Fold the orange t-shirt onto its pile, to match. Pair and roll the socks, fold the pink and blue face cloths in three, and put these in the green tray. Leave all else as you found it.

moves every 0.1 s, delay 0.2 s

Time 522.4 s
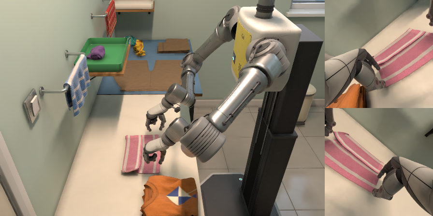C535 R494732538500600500400500492023t514523634i517578635m507547580r489543571e547681625 L493732480500600500600500496023t514476634i516422635m507453580r489456571e532635405

R494529503500502501500 L501529494500499500500
R496523502 L501524496
R499508501
hold
hold
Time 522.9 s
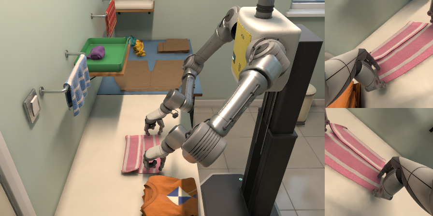C535 R492740539500600500400500494023t514523634i517578635m507547580r489543571e549683623 L493741478500600500600500497023t514476634i516422635m507453580r489456571e534640406

L501499500
hold
hold
L500499500
hold
hold
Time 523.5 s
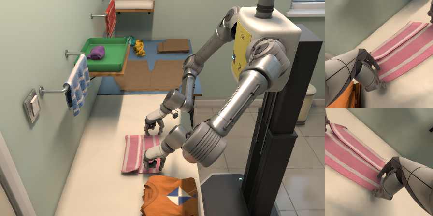C535 R492740539500600500400500494023t514523634i517578635m507547580r489543571e550683623 L493740478500600500600500497023t514476634i516422635m507453580r489456571e534640406

hold
R501501501 L501501501
R501504501 L502504501
R501507500 L502507501
R501508500 L502508501
R501506501 L502506501
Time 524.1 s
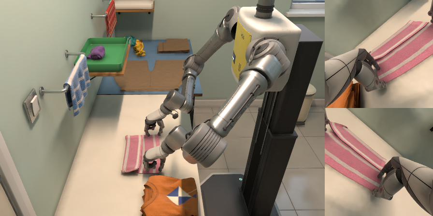C535 R492742539500600500400500494023t514523634i517578635m507547580r489543571e550684623 L493742478500600500600500497023t514476634i516422635m507453580r489456571e534641406

R501505501 L502505501
R501504501 L501504501
R501503501t500500501 L501502500i500501501
hold
hold
